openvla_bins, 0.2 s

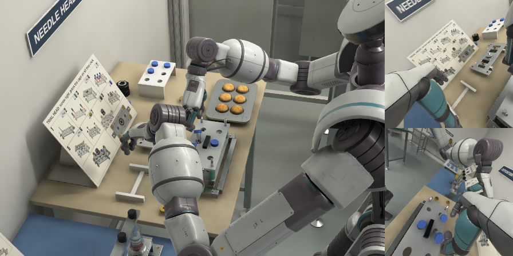R 9 -15 1855, 0 77 64, -37 60 -71, 27, tips 24 26 133, 25 90 135, 8 55 93. L -145 91 1754, 2 77 64, 81 36 -47, 119, tips 22 14 152, 30 -130 153, 6 -130 155. Base. Camera 1349, -3 -77 -64

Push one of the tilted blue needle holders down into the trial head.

127 132 126 129 146 143 59 128 128 128 128 128 128 128 128 128 128 128 128 128 128 128 255 128 128 128 128 128 128 128 128 128 128 128 128
